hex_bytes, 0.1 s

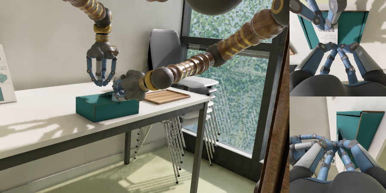R -99 272 1161, -62 36 70, -36 66 -66, 2, tips 0 -11 178, 11 0 178, 0 11 178, -11 0 178. L -181 247 1198, 0 100 -1, -6 -1 -100, 8, tips 0 14 179, 14 0 179, 0 -14 179, -14 0 179. Base. Camera 1128, 2 24 97, 100 -6 0

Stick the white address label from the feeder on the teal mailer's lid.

81A8218077AE854801FFF8008008008008008008008008008008008008737A3856800800800F61800800800800800800800800800800800800800800800
